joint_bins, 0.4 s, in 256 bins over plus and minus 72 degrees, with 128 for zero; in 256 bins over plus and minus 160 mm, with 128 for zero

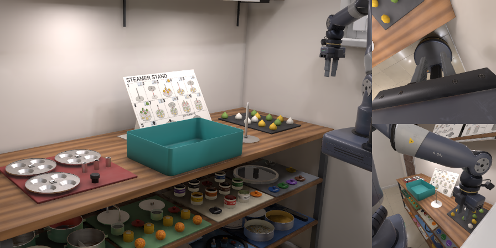R joints 22 21 88 0 72 -22, 438 -154 280, 0 1 -100, 0 -100 -1, 30. Torso joints 533. Base. Camera -926 1380 543, 84 -49 -26, -50 -87 3

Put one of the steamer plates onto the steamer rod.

128 128 128 128 128 128 70 128 121 183 128
